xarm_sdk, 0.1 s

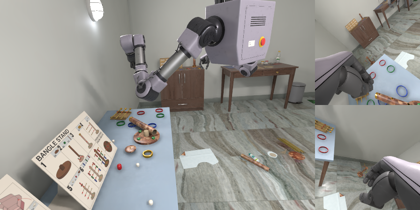R 517 -370 1103, 0 0 -100, 97 26 0, 23, tips 15 28 124, 22 65 126, 5 66 125, -11 40 66, -27 37 60. L 480 299 1172, 0 0 -100, -70 71 0, 0, tips 13 -39 124, 21 -49 125, 5 -49 125, -12 -41 61, -27 -39 55. Base. Camera -508 835 1380, 78 -52 -36, -58 -81 -7
right.set_servo_cartesian([517.2, -369.8, 1103.3, 180.0, 0.0, 105.0])
right.set_gripper_position(203)
right.move_thumb(14.7, 27.6, 124.3)
right.move_index(22.1, 65.5, 125.5)
right.move_middle(5.0, 65.5, 125.2)
right.move_ring(-11.3, 40.2, 66.0)
right.move_little(-27.0, 37.4, 59.6)
left.set_servo_cartesian([479.7, 298.8, 1172.2, 179.8, 0.0, -135.2])
left.set_gripper_position(0)
left.move_thumb(13.2, -39.0, 124.0)
left.move_index(20.5, -48.5, 125.0)
left.move_middle(5.0, -48.8, 124.7)
left.move_ring(-11.5, -41.0, 60.6)
left.move_little(-27.4, -38.9, 54.6)
base.move(0.0, 0.0, 0.0)

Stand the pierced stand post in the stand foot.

right.set_servo_cartesian([516.3, -368.5, 1102.6, 180.1, 0.1, 105.0])
right.move_thumb(14.8, 27.3, 124.3)
right.move_index(22.2, 65.6, 125.6)
right.move_middle(5.0, 65.7, 125.3)
right.move_ring(-11.3, 40.4, 66.6)
right.move_little(-27.0, 37.6, 60.2)
left.set_servo_cartesian([479.2, 299.9, 1172.1, 179.9, 0.1, -135.2])
left.move_thumb(14.2, -43.4, 122.8)
left.move_index(20.5, -52.3, 124.9)
left.move_middle(5.0, -48.6, 124.2)
left.move_little(-27.2, -38.5, 54.9)
base.move(11.9, -37.2, -3.6)
